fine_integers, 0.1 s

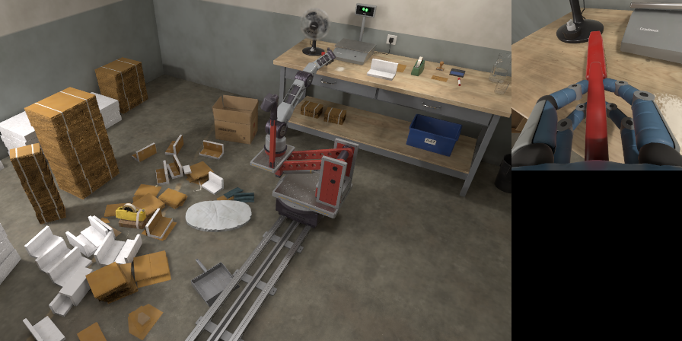R 275 -888 907, 40 -76 -51, -90 -44 -5, 15, tips 17 -16 146, 18 15 146, -18 4 145, -18 -5 146. Base. Camera -767 2172 2169, 39 -69 -61, -87 -49 0
27536,-88845,90670,19928,-12852,11777,1501,1670,-1614,14583,1843,1487,14558,-1842,378,14539,-1842,-531,14557,0,0,0

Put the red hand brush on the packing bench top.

27514,-88857,90663,19851,-12848,11817,0,1784,1299,13065,2642,-2706,11662,-1842,-3338,11530,-1842,3226,11630,6,20,0
